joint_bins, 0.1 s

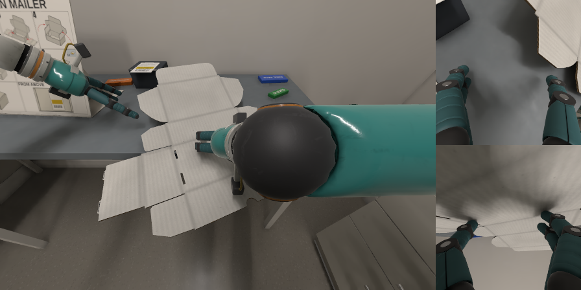R joints 53 32 -76 116 -4 -85 0, 442 -21 781, 75 11 -65, -9 99 6, 106, tips 0 -62 145, 12 62 146, -12 59 147. L joints 35 49 -17 88 73 -60 58, 567 273 808, 45 -48 -76, -73 -68 0, 126, tips 0 75 146, 12 -74 147, -12 -74 147. Torso joints 466. Base. Head 0 45. Camera 188 0 1018, 71 0 -70, 0 -100 0

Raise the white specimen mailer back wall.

128 128 128 128 128 128 128 209 128 128 128 128 128 128 128 128 128 129 127 124 135 116 123 145 255 128 128 128 128 128 128 128 128 128 128 128 128 128 128 128
